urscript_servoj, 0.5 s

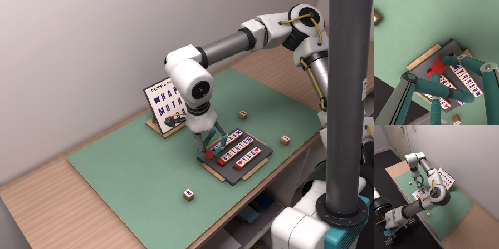R joints 142 25 -106 107 -62 95 -37, 455 -56 79, -1 -22 -97, 38 -90 20, 47, tips 0 53 154, 16 8 202, -17 8 202. Torso joints 152. Base. Camera 17 447 780, 54 -52 -66, -69 -72 0
servoj([2.4747, 0.4438, -1.8438, 1.8719, -1.0806, 1.6587, -0.6459])
rq_move(186)
set_thumb([0.000, 0.053, 0.154])
set_index([0.016, 0.008, 0.202])
set_middle([-0.017, 0.008, 0.202])
set_torso([0.152])
set_base([0.000, 0.000, 0.0000])

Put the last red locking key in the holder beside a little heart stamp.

servoj([2.5592, 0.0185, -2.0880, 1.8413, -0.9456, 1.8635, -0.2336])
rq_move(208)
set_thumb([0.000, 0.053, 0.155])
set_index([0.011, 0.007, 0.200])
set_middle([-0.012, 0.007, 0.201])
set_base([0.000, 0.000, 0.0001])
